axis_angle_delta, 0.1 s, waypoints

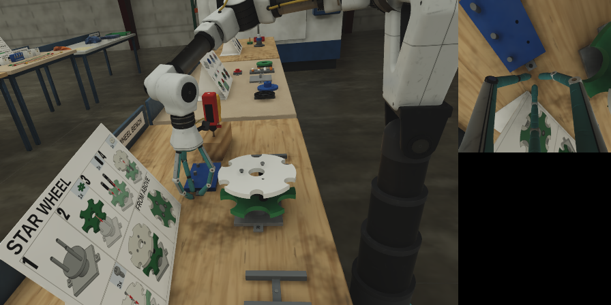R 523 -9 29, 1 0 -100, -57 82 0, 22, tips 0 -17 199, 15 8 199, -15 9 199. Base. Camera 265 684 515, 19 -87 -45, -98 -17 -9

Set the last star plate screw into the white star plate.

position: 0.7 0.4 0.0; rotation: 0.17 0.10 -0.98 0.6; gripper: 2.1; index: 0.0 0.0 0.0; middle: 0.1 -0.1 0.0
base: 0.0 0.0 0.0
